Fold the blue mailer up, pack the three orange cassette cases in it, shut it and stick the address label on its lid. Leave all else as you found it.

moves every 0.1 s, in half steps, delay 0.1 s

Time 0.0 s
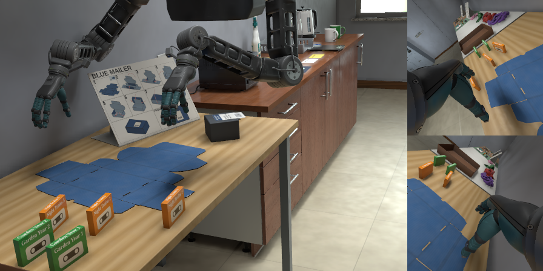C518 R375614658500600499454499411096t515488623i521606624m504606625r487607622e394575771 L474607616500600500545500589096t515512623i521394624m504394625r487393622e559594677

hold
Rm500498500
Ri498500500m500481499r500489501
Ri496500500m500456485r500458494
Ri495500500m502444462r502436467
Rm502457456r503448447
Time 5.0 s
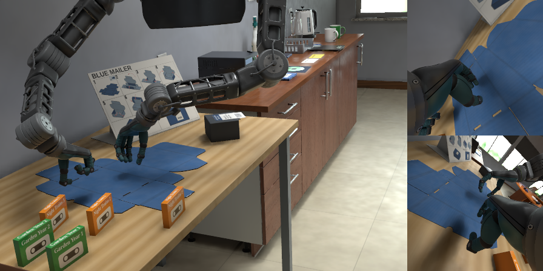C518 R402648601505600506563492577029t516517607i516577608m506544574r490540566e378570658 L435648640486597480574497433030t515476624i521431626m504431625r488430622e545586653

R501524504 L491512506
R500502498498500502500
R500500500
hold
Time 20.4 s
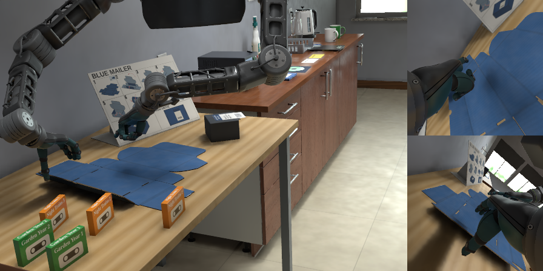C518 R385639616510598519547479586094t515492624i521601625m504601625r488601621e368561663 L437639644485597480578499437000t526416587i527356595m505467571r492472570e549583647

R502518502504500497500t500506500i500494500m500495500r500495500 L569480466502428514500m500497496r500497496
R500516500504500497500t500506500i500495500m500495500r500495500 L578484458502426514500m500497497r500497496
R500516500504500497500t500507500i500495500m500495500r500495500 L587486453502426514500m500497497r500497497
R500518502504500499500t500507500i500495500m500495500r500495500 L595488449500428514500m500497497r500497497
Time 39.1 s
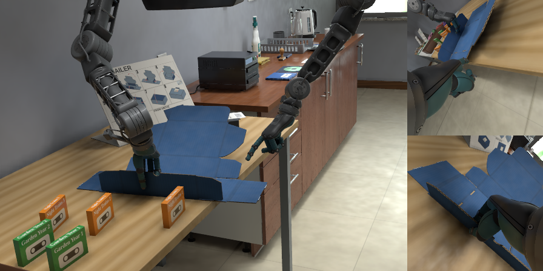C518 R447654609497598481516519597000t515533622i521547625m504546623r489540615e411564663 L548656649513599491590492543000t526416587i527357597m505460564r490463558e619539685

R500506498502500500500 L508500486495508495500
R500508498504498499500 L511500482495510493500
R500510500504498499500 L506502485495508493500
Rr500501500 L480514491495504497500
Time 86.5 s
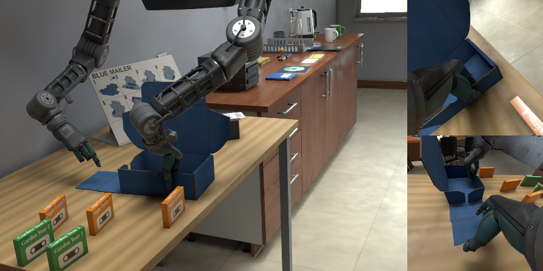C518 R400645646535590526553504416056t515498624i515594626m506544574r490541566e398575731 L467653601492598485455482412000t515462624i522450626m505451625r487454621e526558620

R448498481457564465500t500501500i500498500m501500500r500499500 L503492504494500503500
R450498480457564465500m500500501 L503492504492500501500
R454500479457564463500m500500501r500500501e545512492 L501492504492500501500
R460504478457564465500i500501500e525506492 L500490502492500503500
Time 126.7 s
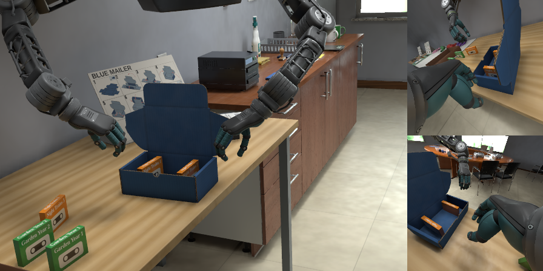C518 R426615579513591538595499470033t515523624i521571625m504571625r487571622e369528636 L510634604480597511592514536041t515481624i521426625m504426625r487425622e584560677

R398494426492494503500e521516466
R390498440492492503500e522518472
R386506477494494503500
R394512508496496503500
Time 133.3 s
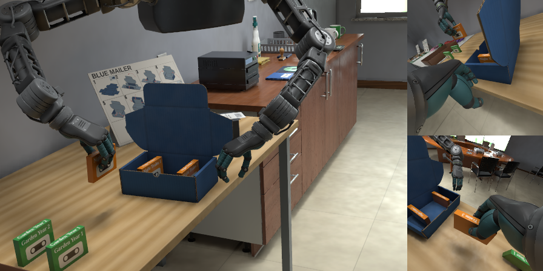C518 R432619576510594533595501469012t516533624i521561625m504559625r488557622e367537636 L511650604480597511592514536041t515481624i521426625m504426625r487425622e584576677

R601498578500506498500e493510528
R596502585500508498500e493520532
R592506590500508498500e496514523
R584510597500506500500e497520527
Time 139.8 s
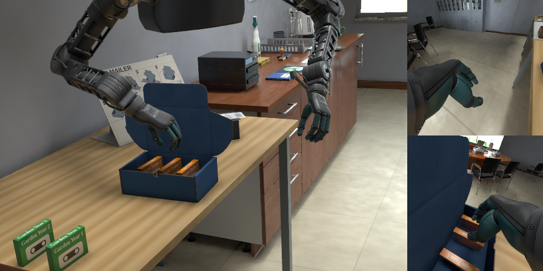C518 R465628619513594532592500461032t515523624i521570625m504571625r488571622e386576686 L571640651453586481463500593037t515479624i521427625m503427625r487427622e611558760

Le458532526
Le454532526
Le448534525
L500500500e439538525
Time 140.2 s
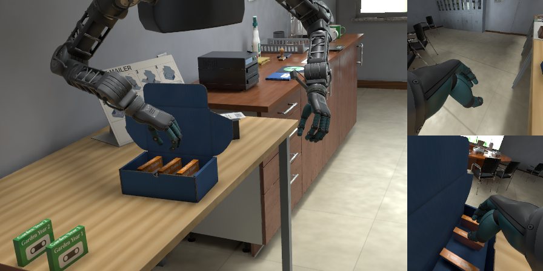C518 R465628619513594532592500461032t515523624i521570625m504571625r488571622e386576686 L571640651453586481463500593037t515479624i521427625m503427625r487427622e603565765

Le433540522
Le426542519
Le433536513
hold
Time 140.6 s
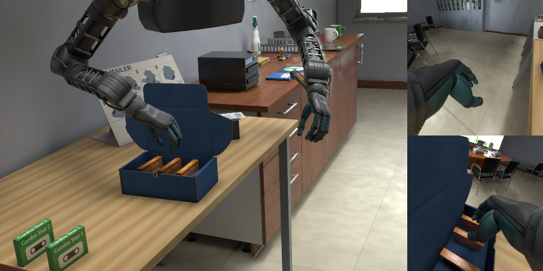C518 R465628620513594532592500461032t515523624i521570625m504571625r488571622e386576686 L571640651453586481463500593037t515479624i521427625m503427625r487427622e589573770

hold
hold
hold
hold
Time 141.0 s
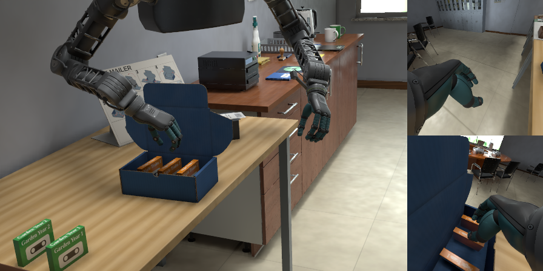C518 R465628619513594532592500461032t515523624i521570625m504571625r488571622e386576686 L571640651453586481463500593037t515479624i521427625m503427625r487427622e584576770

R500496500 L500496500
R500486500e500486502 L500486500e496486501
R500472500e502470502 L500474500e496472501
R500462500e500460502 L500462500e498460500
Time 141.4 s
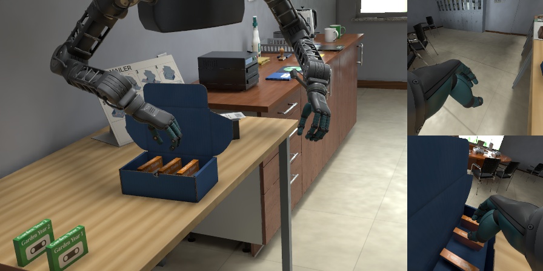C518 R465626620513594532592500461032t515523624i521570625m504571625r488571622e386575686 L571639651453586481463500593037t515479624i521427625m503427625r487427622e584575771

R500454500e498456500 L500452500e500458502
R500446500e496456501 L500446500e501456504
R500452500e498458500 L500452500e502456502
R500458500e500458500 L502458500e502458500
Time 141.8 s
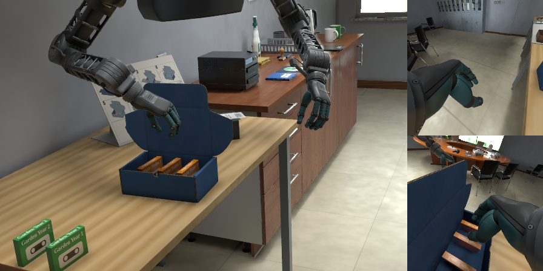C518 R465615620513594531592500461032t515523624i521570625m504571625r488571622e386564686 L571627651453586481463500593037t515479624i521427625m503427625r487427622e584563771

R500460500e500458500 L500460500e500458500
R500458500e500458500 L500460500e500458500
R500458500e500458500 L500460500e500458500
R500458500e500458502 L500458500e500458500
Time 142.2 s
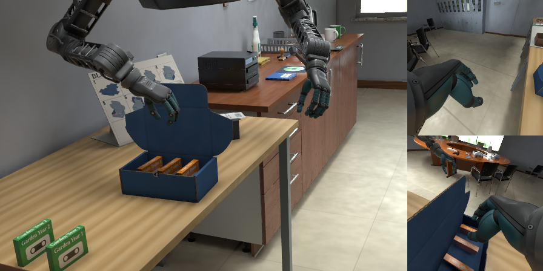C518 R465607620513594532592500461032t515523624i521570625m504571625r488571622e386557686 L571619651453586481463500593037t515479624i521427625m503427625r487427622e584556771

R500458500e500458500 L500456500e500458500
R500460500e500458500 L500458500e500458500
R500458500e500458500 L500458500e500458500
R500458500e500458502 L500460500e500458500
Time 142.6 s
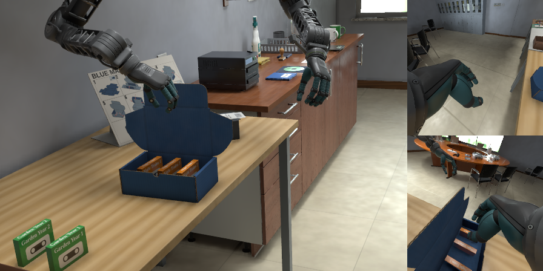C518 R465597620513594532592500461032t515523624i521570625m504571625r488571622e386545686 L571609651453586481463500593037t515479624i521427625m503427625r487427622e584545771

R500458500e500458500 L500460500e500458500
R500466500e500458502 L500466500e498460498
R500476500e502464502 L500476500e498466498
Re502482502 L500488500
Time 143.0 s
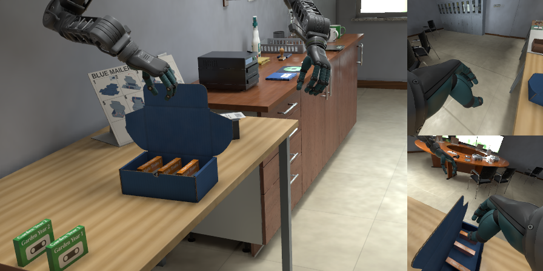C518 R465588620513594532592500461032t515523624i521570625m504571625r488571622e386537686 L571601651453586481463500593037t515479624i521427625m503427625r487427622e584536771

hold
hold
hold
R500498500
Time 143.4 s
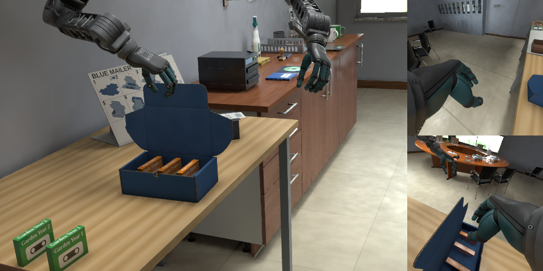C518 R465588620513594532592500461032t515523624i521570625m504571625r488571622e386536686 L571600651453586481463500593037t515479624i521427625m503427625r487427622e584536770

hold
B500500495
B500501486
B499502475
B498502463
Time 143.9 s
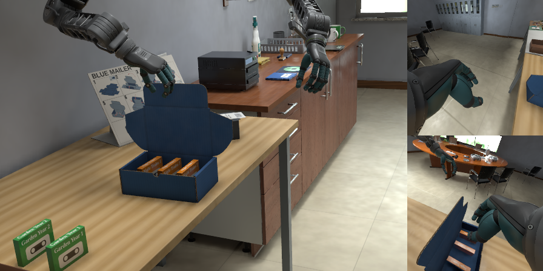C518 R463588620514594531591500459032t515523624i521570625m504571625r488571622e386536688 L569600649453586483466500594037t515479624i521427625m503427625r487427622e585536769

B497503453
B497504444
B497504436
B496504430
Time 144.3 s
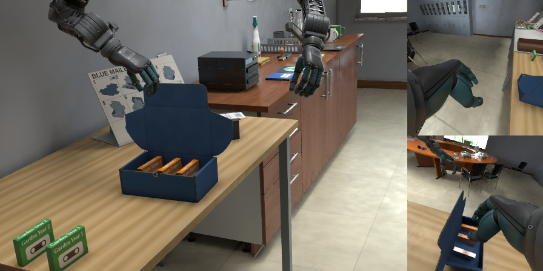C518 R452588627519594529584500445032t515523624i521570625m504571625r488571622e386536704 L561600640451586490480500598037t515479624i521427625m503427625r487427622e594536757

B496504425
B496504423
B495503422
B494503423
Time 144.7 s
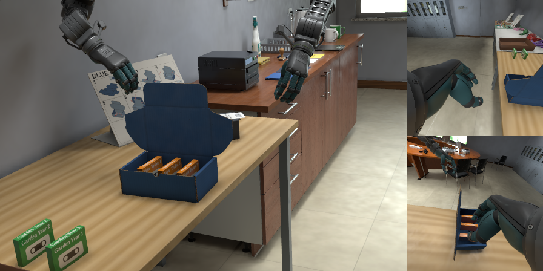C518 R436588640525594524569500428032t515523624i521570625m504571625r488571622e389536729 L546600628450586501503500600037t515479624i521427625m503427625r487427622e604536735

B495503425
B495503430
B496502437
B496501444
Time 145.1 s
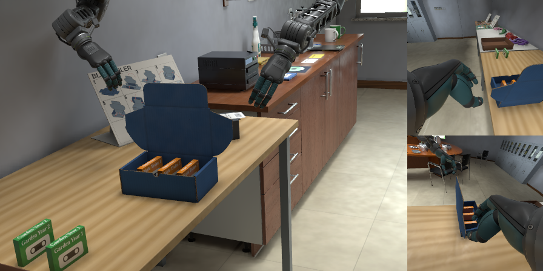C518 R424588657529594518552500414032t515523624i521570625m504571625r488571622e398536754 L528600621451586512525500597037t515479624i521427625m503427625r487427622e608536712

B496501453
B497501463
R502500500 B498501474
B499500486
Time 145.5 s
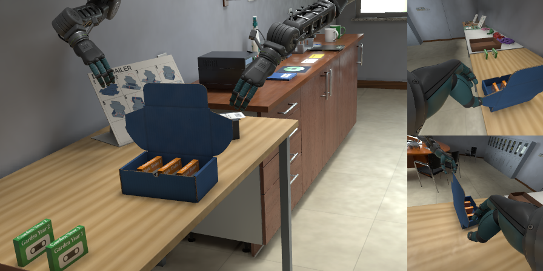C518 R418588669532594513539500408032t515523624i521570625m504571625r488571622e407536771 L516600618453586519538500593037t515479624i521427625m503427625r487427622e608536695

hold
hold
hold
hold
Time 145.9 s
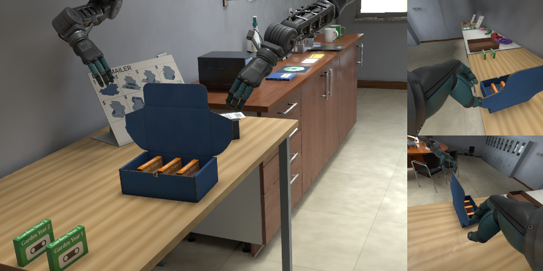C518 R418588669532594513539500408032t515523624i521570625m504571625r488571622e408536772 L515600618454586519538500592037t515479624i521427625m503427625r487427622e608536694

hold
R514514485501532494500t500498500i500502500m500502500r500502500 L498502500
R527530469500562486500 L494504501
R544546458499574484500 L492508503
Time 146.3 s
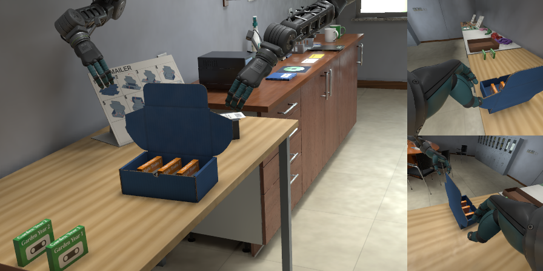C518 R419590667537593508524499403034t515523624i521571625m504572625r488572622e411537772 L515600618453586519538500592037t515479624i521427625m503427625r487427622e608536694

R546554451499574484500e600514501 L488510502500502500500
R548558449500572486500e575506497 L490516502
R541556456500564488500e571508490 L490518504
R528536473499538492500e553506491 L494512503
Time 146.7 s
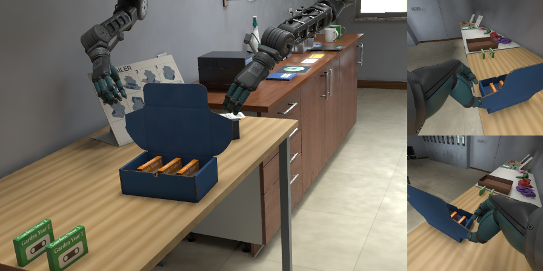C518 R430603655546587484466500406036t515521624i521572625m504573625r488573622e436541772 L512604619454586520539500592037t515479624i521427625m503427625r487427622e605538694

Re522502496
R500500498
hold
R502500500500502500500
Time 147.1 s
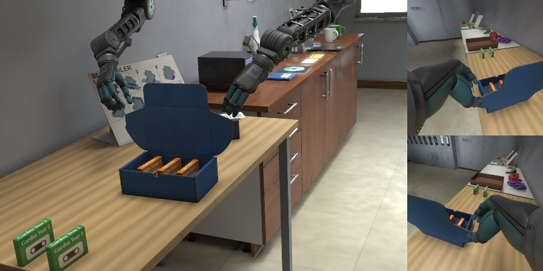C518 R432604653546587481461500408036t515521624i521572625m504573625r488573622e439542771 L512604619454586520539500592037t515479624i521427625m503427625r487427622e605539694

L500500500
R500500500500500500500
L502500500
hold
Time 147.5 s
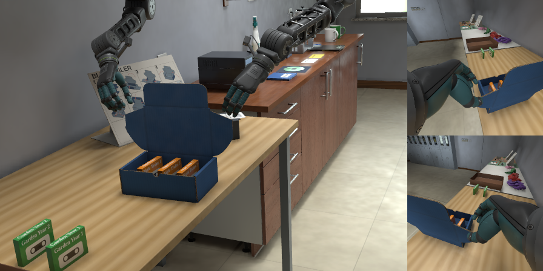C518 R432604653546587480461500408036t515521624i521572625m504573625r488573622e439542771 L512604619454586520539500592037t515479624i521427625m503427625r487427622e605539694

hold
hold
R515528495t500506500i500495500m500495500r500494500e479504497 L485528507t500494500i500504500m501504500r500505500
R531554489e464510490 L472554513
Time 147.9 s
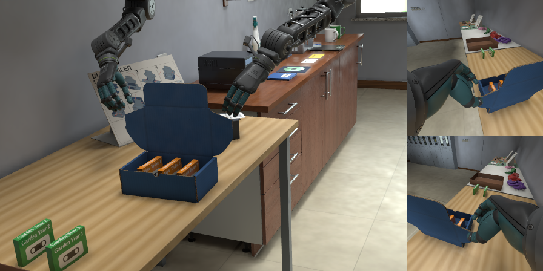C518 R432605653546587480460500408036t515521624i521572625m504573625r488573622e439542771 L512605619454586520539500592037t515479624i521427625m503427625r487427622e605538694

R532564488r500494500e465514484 L462564517t500494500i500504500m500504500r500505500
R532560488t500504500i500495500m500495500r500494500e471514483 L468560514t500495500i500504500m500504500r500505500
R521538494t500504500m500495500r500494500e484510489 L481538507t500496500i500504500m500504500r500505500
Rt500504500i500495500r500494500e495504497 L492512503t500496500i500504500m500504500r500505500
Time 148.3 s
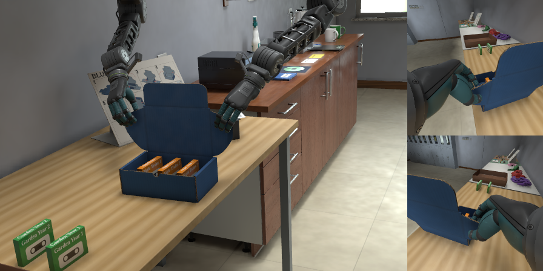C518 R439618651546587481461500408023t515528624i521565625m504566625r488565622e432544768 L505618622454586520539500592024t515472625i521433625m504433625r487434622e598544695

Rt500504500i500495500m500495500r500494500 Lt500496500i500504500m500504500r500505500
R500500500t500504500i500495500m500495500r500494500 Lt500495500i500504500m500504500r500505500
Rt500504500i500495500m500495500r500494500 Lt500495500i500504500m500504500r500505500
Rt500504500i500495500m500495500r500494500 Lt500495500i500504500m500504500r500505500
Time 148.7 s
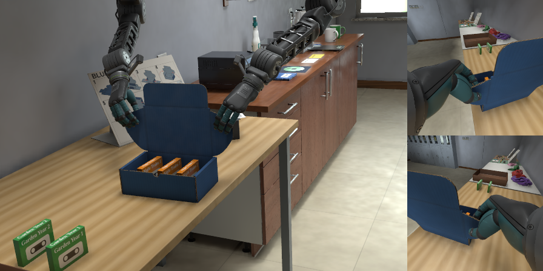C518 R439618651546587480461500408012t515533624i521560625m504560625r487557622e431545767 L505618622454586520539500592014t515467625i521438625m504438625r487440622e596545695

Rt500505500i500495500m500495500r500494499 Lt500495499i500504500m500504500r500505500
Rt500505500i500495500m500495500r500496499 Lt500500499i500504500m500504500r500506500
Rt500505500i500494500m500495500r500500499 Li500504500m500504500r500505500
Rm500496500 Lt500502500i500505500m500504500
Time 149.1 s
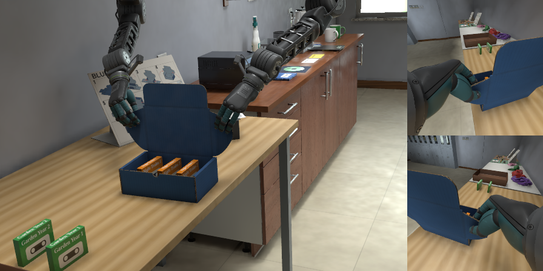C518 R439618651546587480461500408002t515538625i521554626m504554625r487552622e431545767 L505618622454586520539500592007t515464624i521443625m504442625r487446622e596545695

Rt501515494i499491496m500497498r501498499 Li500505500m500505500
Rt504530485i498484491m500493495r501497499 Lt500501500i500505500m500505500
Rt506539477i498479487m500490493r501495498 Lt500498500i500501500m499500500
Rt505537479 Lt502482494i499509496m500503498
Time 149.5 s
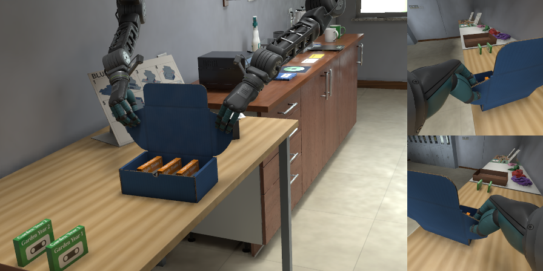C518 R440618651546587481461500408000t515541624i520553625m504553625r488552621e431545767 L505618622454586520539500592003t515466624i521448626m504448625r487449622e596545695

Ri499477488m501489494 Lt504468486i498517492m501507496
Lt505462480i498521489m501510495r501507497
Lt505465481m501510495r501508496
Lt504465481i496522489m500510495
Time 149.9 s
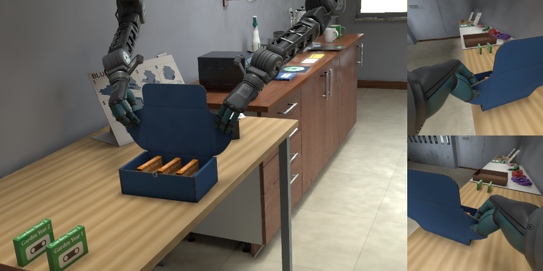C518 R439618651546587480461500408000t515541624i521553625m503552624r488552621e431545767 L505618622454586520539500592000t516461623i522449625m504449624r487449622e596545695

Li497522488
hold
R500500500500496500500 L500500500500506500500m502509495
R499500496500472500500e431504486 L495500497500530500500
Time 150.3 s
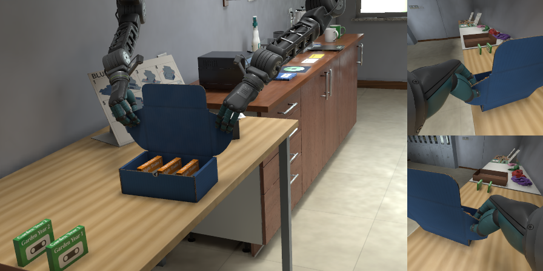C518 R440618651546587481461500408000t515541624i521553625m503552624r488551621e431545767 L505618622454586520540500592000t515461624i521449625m502450624r487450621e597545695

R499498492500444500500e359502461 L492500491500556500500
R500500486500432500500e330494434 L492500487500566498500e530462353
R500500488502430498500e345490415 L492500489500568498500e494482392
R497502484502430498500e384494402 L486500488500570500500t504464480i498523487r501502499
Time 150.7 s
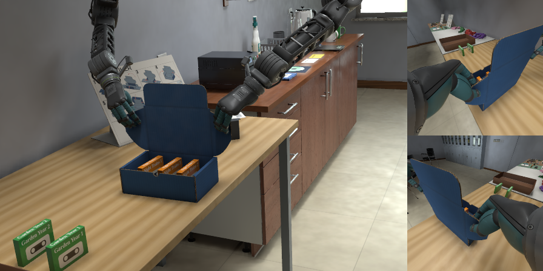C518 R440618649550587500500500400000t516541624i521554625m503551624r488550620e407545759 L505618621466587536572500569000t516461624i521448625m504450624r487453620e604539671

R496502476500430500500i498475488m502492496e426502397 L479498483500572500500
R500500474500428502500e460510397 L475498486498572500500i498524487r500499501
R506500475498428502500 L474498488496570501500m501506496r500501500
R512500476496430503500 L474498492496570499500
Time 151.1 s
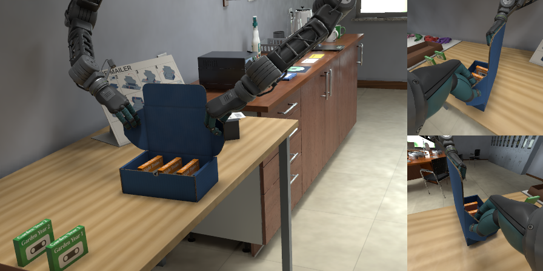C518 R439618645541587527555500417000t517541624i521554626m505551624r488548619e389546733 L501619619491587548599501517000t517461624i521448625m504451624r488454620e590542651

R514500477497430505500 L473496495494570499500
R517500479497430505500t502536479i498475486m499493496 L473498498492570499500
R519500481496428503500 L476498500494570501500
R520500484496428503500 L475498506496570501500
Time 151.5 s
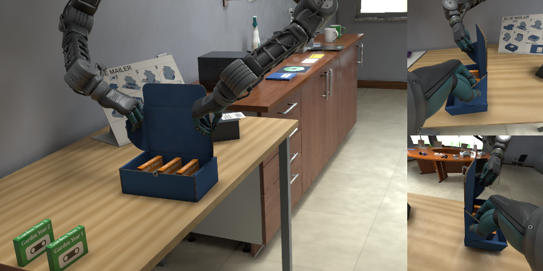C518 R442618642524589539586499449000t517541624i521553626m505551624r488548619e389547717 L497618618512589544596501472000t517461624i521448625m505451624r488454620e577543642

R522500488496430503500 L477498508494570501500
R523502490496430501500 L477498510494570501500
R523502492496434501500 L479500510496566501500
R515502493496458503500 L487500506498542500500
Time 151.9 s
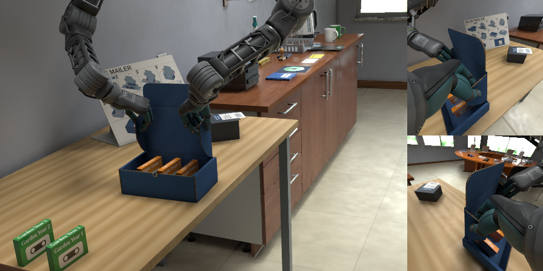C518 R445618639501590543600499499000t517541624i521554625m504551624r488548619e395547698 L493618619531590530569500428000t517461624i521448625m505451624r488454620e560541633

Rt501536480i498475487
Lt502465480r501502499
R502502500500500500500
hold
hold
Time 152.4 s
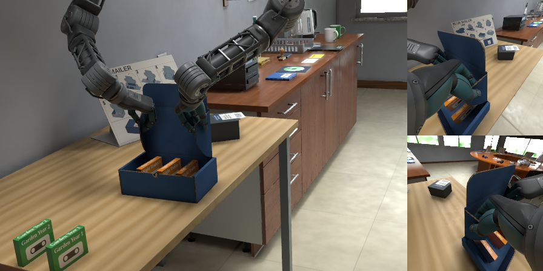C518 R446618639495591542599500512000t516541624i521554626m504551624r488548619e398547692 L492618619534590526560500420000t516461624i521448625m505451624r489455620e553541631

Re514510508
Re529520515
Re538524518
Re540522518
